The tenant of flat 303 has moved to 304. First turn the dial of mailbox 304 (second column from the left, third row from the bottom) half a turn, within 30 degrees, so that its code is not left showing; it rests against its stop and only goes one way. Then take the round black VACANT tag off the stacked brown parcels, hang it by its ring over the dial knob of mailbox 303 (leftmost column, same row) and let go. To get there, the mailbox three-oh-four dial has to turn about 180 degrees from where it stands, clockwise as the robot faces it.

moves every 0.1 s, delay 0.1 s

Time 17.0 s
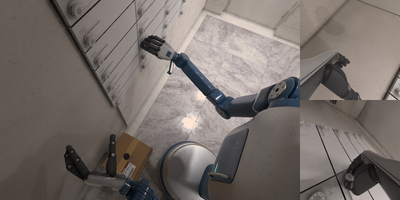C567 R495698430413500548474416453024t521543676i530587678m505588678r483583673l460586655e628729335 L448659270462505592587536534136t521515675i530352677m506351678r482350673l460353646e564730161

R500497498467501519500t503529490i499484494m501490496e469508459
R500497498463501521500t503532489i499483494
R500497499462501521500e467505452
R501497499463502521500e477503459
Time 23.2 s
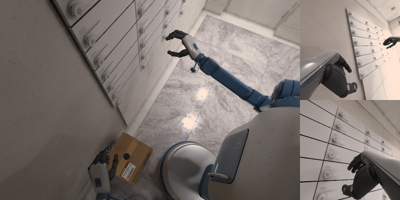C567 R535691425424550542487425565060t521526676i530607678m505607678r482608673l461611655e680715331 L455724268516562577544565438026t521467676i522400678m509438606r486443594l469445584e502675109

hold
L501499501
hold
L501505500501502500500
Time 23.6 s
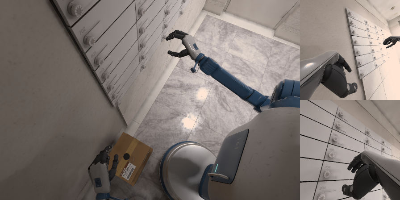C567 R535691425424550542487425565060t521526676i530607678m505607678r482608673l461611655e681715331 L455725268516562576543565438028t521468676i522399678m509438606r486443594l469445584e501675109

L501514499502506500500
L501529500504510501500
L501543500505513502500
L501551500504515504500
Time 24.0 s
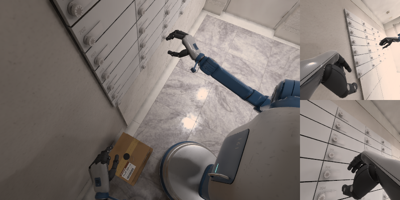C567 R536691425424550542487425565060t521526676i530607678m505607678r482608673l461611655e681715331 L455734268524559577536568436028t521468676i522399678m509438606r486443594l469445584e500683117

L502552501501514506500
L504551501498513508500
L504550501495513510500
L504546502493512511500
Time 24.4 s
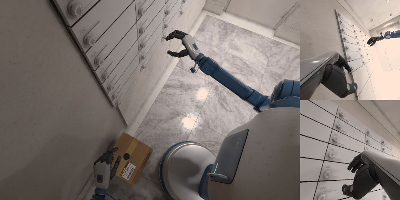C567 R535691425425550542486425565060t521526676i530607678m505607678r482608673l461611655e680715331 L456754268533560573518572433028t521468676i522399678m509438606r486443594l469445584e497691128

R501499500 L503543502490511512500
L503538501489510512500
L502533501488509513500
L503529502487508513500
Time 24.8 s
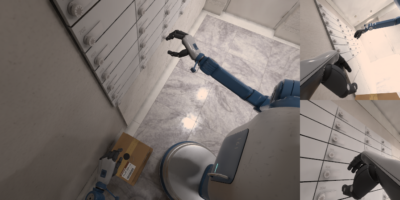C567 R535691425425550542487425565060t521526676i530607678m505607678r482608673l461611655e681715331 L458774268533573560494565424028t521468676i522399678m509438606r486443594l469445584e491694139

L503526502487507512500
L503524502487507511500
L503522502487507512500
L503520503486507512500
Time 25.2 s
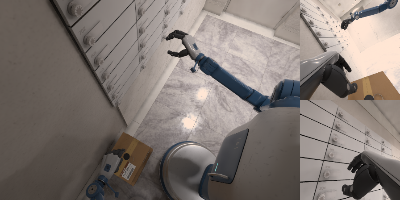C567 R535690425425550542487425565060t521526676i530607678m505607678r482608673l461611655e681715331 L459788269525587541475547416028t521468676i522399678m509438606r486443594l469445584e485691145

L503518503486507511500
L502516503486507510500
L503516502486507510500
L502514502488506510500
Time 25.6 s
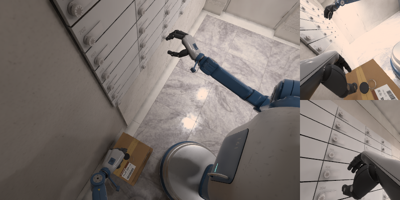C567 R535691425425550542487425565060t521526676i530607678m505607678r482608673l461611655e681715331 L459799269512598517458521412028t521468676i522399678m509438606r486443594l469445584e475685154

L502510502490505508500
L501506501492504506500
L501504501494502504500
L501502500497501503500
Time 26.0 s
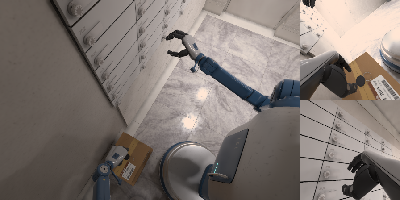C567 R535691426425550542487425565060t521526676i530607678m505607678r482608673l461611655e681715331 L459804269502600504451504413028t521468676i522399678m509438606r486443594l469445584e471682159

L501500500498501501500
hold
L501499499500500500500
hold
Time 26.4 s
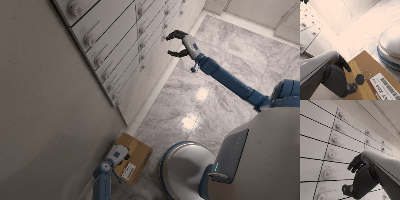C567 R535691426424550542487425565060t521526676i530607678m505607678r482608673l461611655e681715331 L459805269500600500450500414028t521468676i522399678m509438606r486443594l469445584e470681161

hold
hold
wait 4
L503505500
L505512500500499500500
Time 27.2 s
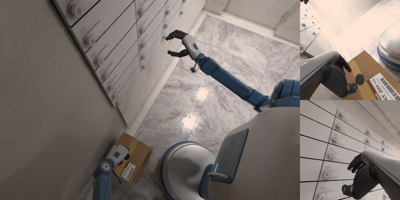C567 R535691426424550542487425565060t521526676i530607678m505607678r482608673l461611655e681715331 L459805269500600500450500414028t521468676i522399678m509438606r486443594l469445584e470681160

R501499499 L506519501500498500500
L506522502500498501500
L505520501
L503515500
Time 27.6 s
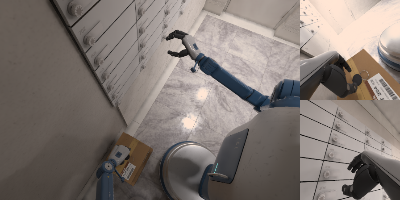C567 R535691425424550542487425565060t521526676i530607678m505607678r482608673l461611655e681715331 L461813269500600500452500412028t521468676i522399678m509438606r486443594l469445584e472686163

L501510500
L501507499
L501506500
L500505500
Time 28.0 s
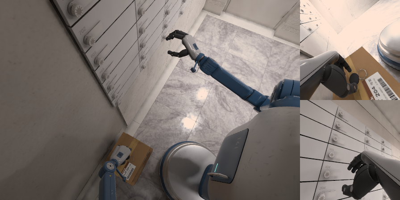C567 R535691426424550542487425565060t521526676i530607678m505607678r482608673l461611655e681715331 L462818270500600500452500412028t521468676i522399678m509438606r486443594l469445584e474689166

L500503500
L500501499
L501500499
hold
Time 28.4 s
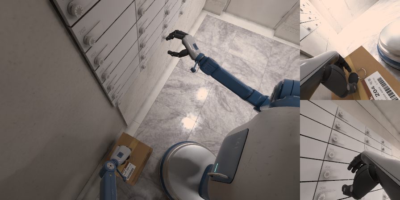C567 R535691426424550542487425565060t521526676i530607678m505607678r482608673l461611655e681715331 L462820270500600500452500412028t521468676i522399678m509438606r486443594l469445584e475690167

hold
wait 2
L500500500
L500501500
hold
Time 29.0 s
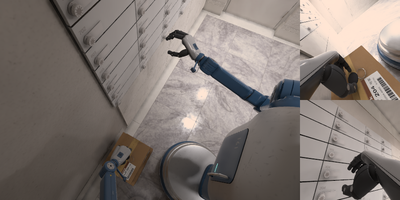C567 R535691426424550542487425565060t521526676i530607678m505607678r482608673l461611655e681715331 L462821270500600500452500412028t521468676i522399678m509438606r486443594l469445584e475690167

L500500499500499500500
hold
Li499500500
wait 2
L500499499t500499500
Lt500495500i500504500
L500499500
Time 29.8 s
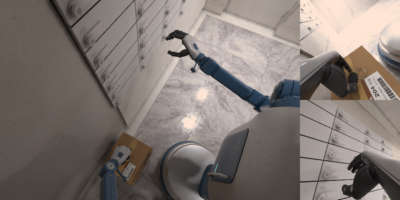C567 R535691426424550542487425565060t521526676i530607678m505607678r482608673l461611655e681715331 L462821270500600500453500412028t521468676i521399678m509438606r486443594l469445584e475691167

L500499500t500496500
Lt500496500i500504500
Li500504500
Lt500497500i500504500
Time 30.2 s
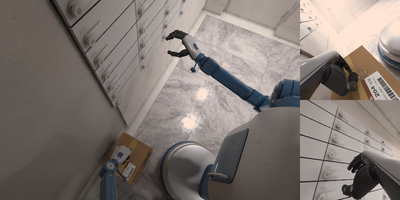C567 R535691426424550542487425565060t521526676i530607678m505607678r482608673l461611655e681715331 L462821270500600500453500412021t521462676i522402678m509439606r486443594l469445584e475691167

Lt500497500i500505500
Lt500496500
Li500505500
Lt500496500i500505500
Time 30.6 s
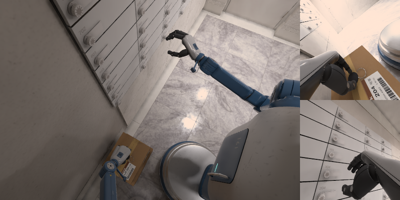C567 R535691426424550542487425565060t521526676i530607678m505607678r482608673l461611655e681715331 L462821270500600500453500412014t522458676i522407678m509439606r486443594l469445584e475691167

Lt500496500i500506500
Lt500501500i500506500
Li500506500
Lt500495499i500505499m500500499r500500499
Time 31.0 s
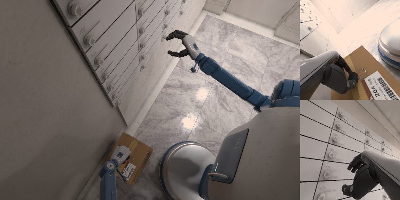C567 R535691426424550542487425565060t521526676i530607678m505607678r482608673l461611655e681715331 L462820270500600500453500412011t522457677i522411679m509438606r486443594l469445584e475690167

Lt500489498i501509497m500500496r499500496l501499497
Lt501483496i502513495m500501495l501499496
Lm500500495r500500496
Lm500500495r500500496l501499496
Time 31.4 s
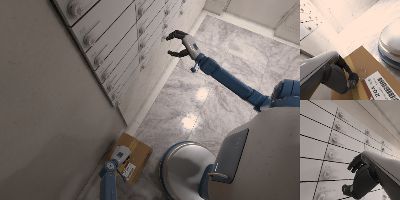C567 R535691426424550542487425565060t521526676i530607678m505607678r482608673l461611655e681715331 L462820270500600500453500412011t521458677i522413678m509439602r486443591l470444581e475690167

Lm500500495r500500496
Lm500500496r500499496l501499497
Lm500500496r500499496l500499497
Lm500500496r500499496l500499497
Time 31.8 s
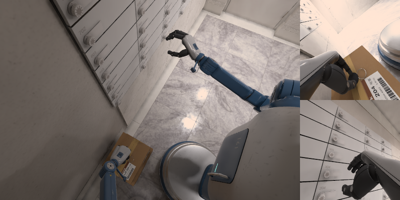C567 R535691426424550542487425565060t521526676i530607678m505607678r482608673l461611655e681715331 L462820270500600500453500412011t521458677i522412678m509438597r486443586l470443578e475690167

Lt502481495i503517495m500500496r500499496l500499497
L500499499t502473491i504525491m500500496l500499497
L501498499t502472491m500499497r499498498
L501496500i504526490m500499497r499498498
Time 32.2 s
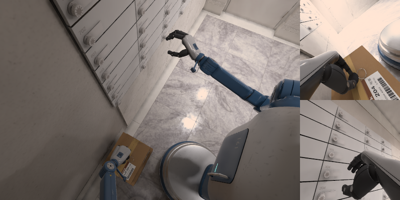C567 R535691426424550542487425565060t521526676i530607678m505607678r482608673l461611655e681715331 L462820270500600500453500412011t521458677i522412678m509438592r486442582l469441574e475690167

L500494500t503472491m500498498
L500491500r500498498
L501489499
L501486500
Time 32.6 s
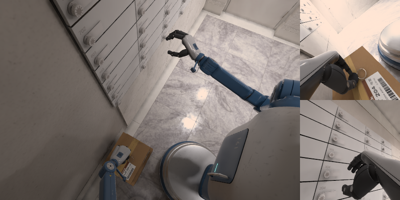C567 R535691426424550542487425565060t521526676i530607678m505607678r482608673l461611655e681715331 L462818270500600500453500412012t521458677i522412678m509436589r486440580l469441573e474689166

L501485500
L500487499
L500490499
L501493500
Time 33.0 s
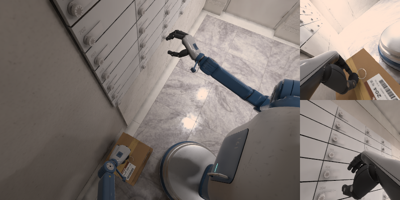C567 R535691426424550542487425565060t521526676i530607678m505607678r482608673l461611655e681715331 L462813270499600500453499412012t521458677i522412678m509436589r486439579l469441572e472686163

L501495500
hold
hold
hold
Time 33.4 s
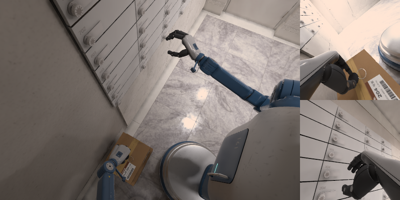C567 R535691426424550542487425565060t521526676i530607678m505607678r482608673l461611655e681715331 L462811270500600500453500412012t521458677i522412678m509436589r486439579l469441572e471684162

L501492502498503502500
L502484505496507503500
L502475510493511505500
L504471512491513507500
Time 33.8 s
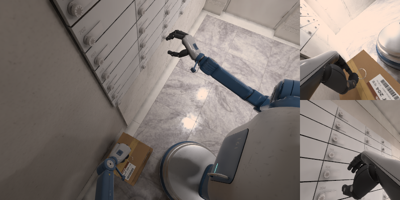C567 R535691425424550542487425565060t521526676i530607678m505607678r482608673l461611655e681715331 L462807271496600496447494416012t521458677i522412678m509436589r486439579l469441572e469682164

L504467515490514508500
L505467515490515507500
L505467516490514507500
L506468516489514508500
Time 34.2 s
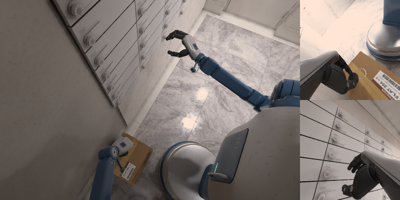C567 R535691426424550542487425565060t521526676i530607678m505607678r482608673l461611655e681715331 L463793277482597485432477431012t521458677i522412678m509436589r486439579l469441572e461672173

L506468517489515508500
L506469518489515507500
L506469518489514507500
L507470518489514507500
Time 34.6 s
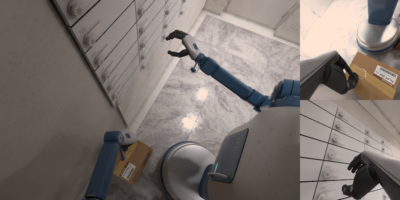C567 R535691426425550542487425565060t521526676i530607678m505607678r482608673l461611655e681715331 L464780284467591476422459452012t521458677i522412678m509436589r486439579l469441572e456665187

L507470518490514508500
L507471518490514508500
L507471519489514508500
L508472519489515508500
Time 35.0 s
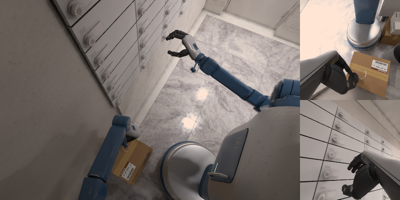C567 R535691426424550542487425565060t521526676i530607678m505607678r482608673l461611655e681715331 L466767291451583472420445476012t521458677i522412678m509436589r486439579l469441572e454657204

L508472520489515508500
L507473519489514508500
L507474519490514507500
L507475518490514507500
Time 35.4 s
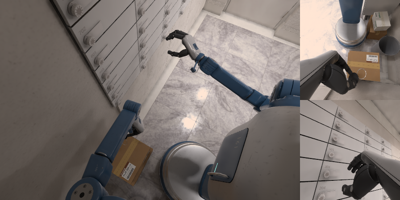C567 R535691426425550542487425565060t521526676i530607678m505607678r482608673l461611655e681715331 L468756300435572474425434503012t521458677i522412678m509436589r486439579l469441572e455651223

L507475518490514508500
L507475519490514508500
L507476519490514508500
L506477518490514508500
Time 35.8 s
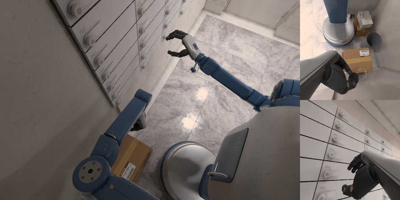C567 R535691426425550542487425565060t521526676i530607678m505607678r482608673l461611655e681715331 L470745308423560480436428528012t521458677i522412678m509436589r486439579l469441572e460644239

L506478517490514509500
L506478517490514509500
L505479516490514508500e518498528
L504480516490514508500e516510519
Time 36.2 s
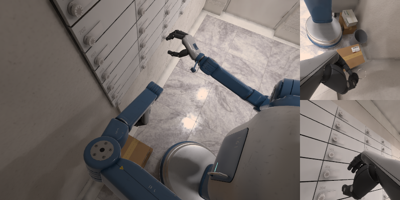C567 R535691426424550542487425565060t521526676i530607678m505607678r482608673l461611655e681715331 L472735317413548490454427551012t521458677i522412678m509436589r486439579l469441572e467638254

L505482515490514508500e515518514
L504481514490514508500e514519512
L504482514490514509500e514517511
L503483514491514509500e513510512
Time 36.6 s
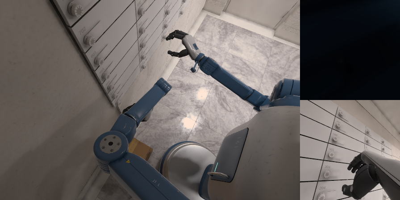C567 R535691426424550542487425565060t521526676i530607678m505607678r482608673l461611655e681715331 L473726325407538503475433569012t521458677i522412678m509436589r486439579l469441572e472643260

L503484513490514509500e513496517
L502484512490515509500e512484520
L501484512491515509500e511479519
L500485511491514508500e511480518
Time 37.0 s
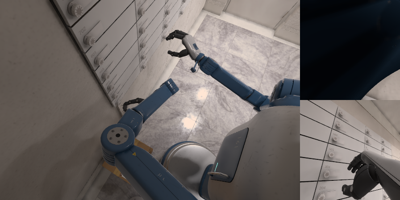C567 R535691426424550542487425565060t521526676i530607678m505607678r482608673l461611655e681715331 L473719332406527520500442582012t521458677i522412678m509436589r486439579l469441572e477641266

L499486510490514507500
L498487509490514507500
L498487509491514508500
L498488508491513508500e505489507
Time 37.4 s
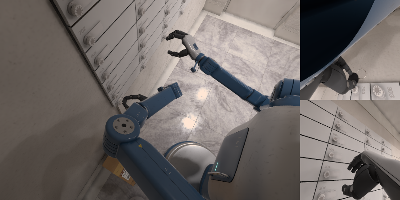C567 R535691426424550542487425565060t521526676i530607678m505607678r482608673l461611655e681715331 L473713338409521537525456586012t521458677i522412678m509436589r486439579l469441572e480632272

L498490506492511506500e502495503
L498492504494510505500e501496502
L497494502496507504500e500498500
L499496500497504503500e501499501
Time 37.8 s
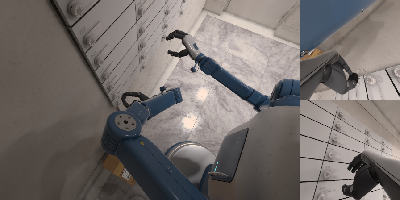C567 R535691426424550542487425565060t521526676i530607678m505607678r482608673l461611655e681715331 L472709342415517550543469585012t521458677i522412678m509436589r486439579l469441572e481628274

L500498499498502502500e502500502
L501499500499502501500
hold
hold
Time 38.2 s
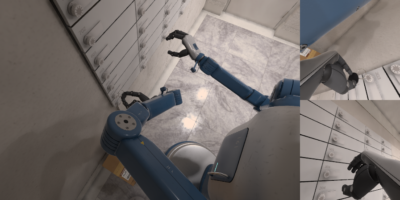C567 R535691426424550542487425565060t521526676i530607678m505607678r482608673l461611655e681715331 L472709342417517553547472584012t521458677i522412678m509436589r486439579l469441572e481627274

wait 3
L497498501e498505497
L493497504e497508496
L489497508e497509496
L488496511501500500500e496511494
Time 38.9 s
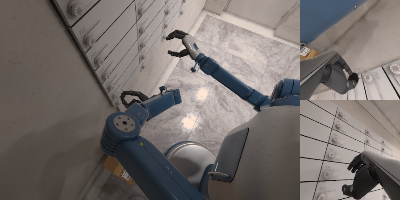C567 R535691426424550542487425565060t521526676i530607678m505607678r482608673l461611655e681715331 L470708344416517552547472584012t521458677i522412678m509436589r486439579l469441572e480629272

L489495511e498510496
L491496508e498508496
L494497506e498508496
L494498504501500500500e499508497
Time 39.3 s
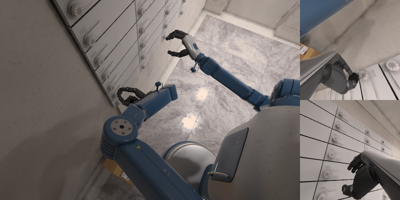C567 R535691426424550542487425565060t521526676i530607678m505607678r482608673l461611655e681715331 L465707349416517552546471584012t521458677i522412678m509436589r486439579l469441572e478633270

L495499502e499508497
L497500500e499509497
L499500498e499507497
Le500504499
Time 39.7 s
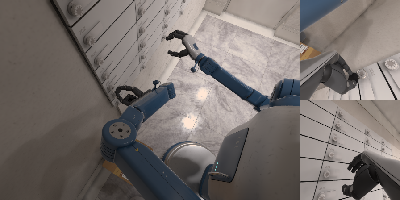C567 R535691426424550542487425565060t521526676i530607678m505607678r482608673l461611655e681715331 L463707350416517552546471584012t521458677i522412678m509436589r486439579l469441572e477636268

hold
hold
hold
hold
L499500500e502505501
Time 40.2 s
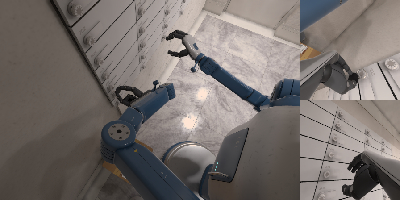C567 R535691426424550542487425565060t521526676i530607678m505607678r482608673l461611655e681715331 L463707350416516552546471584012t521458677i522412678m509436589r486439579l469441572e477637268

L497500501e501508499
L497501500e500507498
L497501499e499506497
L497500499e500507498
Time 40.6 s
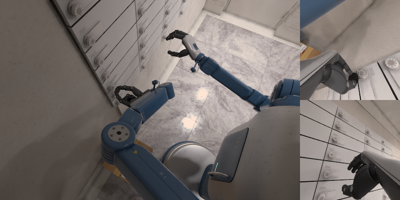C567 R535691426424550542487425565060t521526676i530607678m505607678r482608673l461611655e681715331 L461708351416517552546471584012t521458677i522412678m509436589r486439579l469441572e477639267

L497500499e500506498
L497500499e500506498
L497500499e500507498
L498499499e500506498
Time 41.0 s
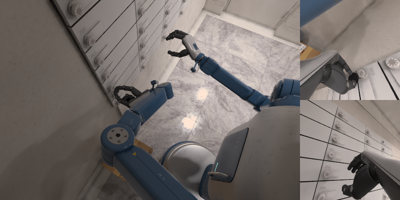C567 R535691426424550542487425565060t521526676i530607678m505607678r482608673l461611655e681715331 L460708351416516552546471584012t521458677i522412678m509436589r486439579l469441572e476641266

L498499499e500505498
L499499499e501503500
L499499500e501503500
hold
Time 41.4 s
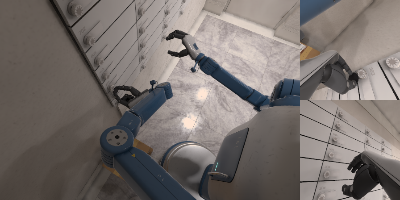C567 R535691426424550542487425565060t521526676i530607678m505607678r482608673l461611655e681715331 L459709352416516552546471584012t521458677i522412678m509436589r486439579l469441572e476643265

hold
hold
hold
Lt502479493i503519493m500500503r500501502l501501502
Lt501492497i501505497m500502509r500501506l500501505
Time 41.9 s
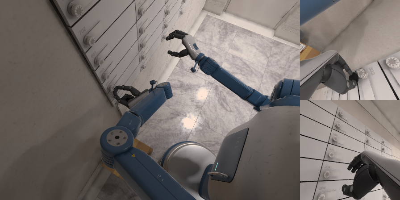C567 R535691426424550542487425565060t521526676i530607678m505607678r482608673l461611655e681715331 L459709352416516552546471584012t521458677i522413678m509436589r486439579l469441572e476643264

Lt500501499i500496499m500504512r500505510l501503510
Lt500502500i500496500m500502511r500503511l501502506
Lt500503501i499496501m499500507l500501503
Li499498501m499500503r500500503l500500502
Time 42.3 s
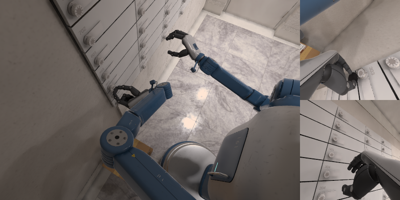C567 R535691426424550542487425565060t521526676i530607678m505607678r482608673l461611655e681715331 L459709352416516552546471584013t521458676i522408678m509439602r486443591l470444581e476643264

L497499500t500501500m500499503r500500502l501501503e501504500
L494499502i500501500m500499502l501501503e501506499
L492499503e500509496
L493499502l500500501e500509496
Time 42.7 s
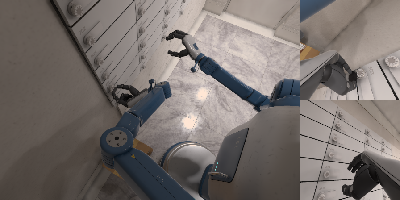C567 R535691426424550542487425565060t521526676i530607678m505607678r482608673l461611655e681715331 L457708353416516552546471584016t521460677i521407679m509438605r486443594l470445584e476644264

L495499501e501508498
L496498501e501508498
L497499500e501510497
Le501510497
